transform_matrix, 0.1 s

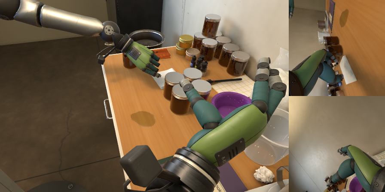R 539 -277 1000, 55 83 9, 75 -54 38, 96, tips 15 -12 123, 21 106 124, 4 106 125, -13 107 122, -28 104 102. L 655 99 737, 72 0 -69, 1 100 0, 29, tips 15 -16 124, 15 -77 125, 6 -43 74, -10 -40 66, -22 -40 60. Camera 314 -427 1181, 36 64 -68, 87 -49 1
right matrix: -0.368 0.748 0.553 0.539 0.145 -0.541 0.828 -0.277 0.919 0.385 0.091 1.000; gripper: 0.096; thumb: 0.015 -0.012 0.123; index: 0.021 0.106 0.124; middle: 0.004 0.106 0.125; ring: -0.013 0.107 0.122; little: -0.028 0.104 0.102
left matrix: -0.693 0.008 0.721 0.655 0.006 1.000 -0.005 0.099 -0.721 0.002 -0.693 0.737; gripper: 0.029; thumb: 0.015 -0.016 0.124; index: 0.015 -0.077 0.125; middle: 0.006 -0.043 0.074; ring: -0.010 -0.040 0.066; little: -0.022 -0.040 0.060

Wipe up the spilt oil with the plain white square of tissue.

left matrix: -0.693 0.008 0.721 0.659 0.007 1.000 -0.004 0.100 -0.721 0.002 -0.693 0.732; gripper: 0.030; index: 0.015 -0.078 0.125; middle: 0.006 -0.044 0.074; ring: -0.010 -0.041 0.066; little: -0.021 -0.040 0.060
